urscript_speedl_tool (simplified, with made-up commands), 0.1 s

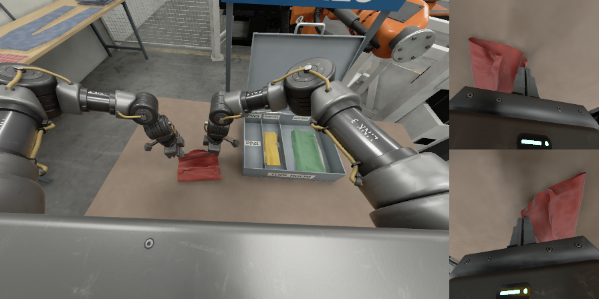R -59 615 371, -18 98 6, -4 6 -100, 2. L -201 615 360, 14 99 7, -14 -5 99, 2. Base. Head 2 58. Camera 1491, 0 85 53, 100 0 0

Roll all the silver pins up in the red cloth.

right: speedl(in_tool([-0.002, 0.067, -0.070, 0.14, 0.03, -0.10]), a=5)
right: rq_move(255)
left: speedl(in_tool([-0.006, -0.063, -0.063, -0.12, 0.02, 0.09]), a=5)
left: rq_move(255)
set_base([0.000, 0.000, 0.00])
set_head([0.00, 0.00])
